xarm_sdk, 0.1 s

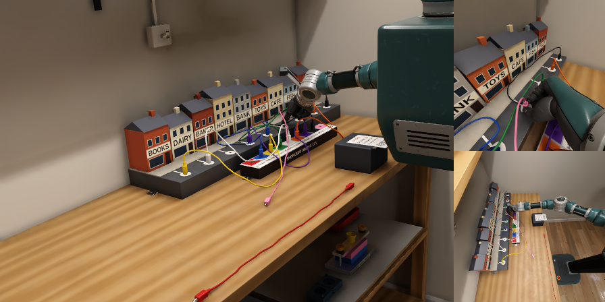R 728 -545 73, 58 14 -80, 26 -97 2, 0, tips 14 36 125, 16 56 127, 7 45 64, -10 43 57, -22 42 52. Base. Camera -221 846 550, 62 -71 -32, -77 -64 -8
arm.set_servo_cartesian([728.4, -544.7, 73.5, 178.8, -36.7, 15.8])
arm.set_gripper_position(0)
arm.move_thumb(14.3, 36.2, 125.0)
arm.move_index(16.3, 56.2, 126.6)
arm.move_middle(6.5, 44.7, 64.1)
arm.move_ring(-10.0, 43.1, 56.6)
arm.move_little(-21.9, 41.7, 51.8)
base.move(0.0, 0.0, 0.0)

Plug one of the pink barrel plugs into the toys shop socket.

arm.set_servo_cartesian([727.3, -545.1, 64.7, 179.3, -36.3, 25.6])
arm.set_gripper_position(5)
arm.move_thumb(20.3, 75.7, 104.1)
arm.move_index(24.2, 17.0, 103.5)
arm.move_middle(6.5, 44.7, 62.8)
arm.move_ring(-10.3, 42.9, 55.6)
arm.move_little(-21.1, 41.7, 51.2)
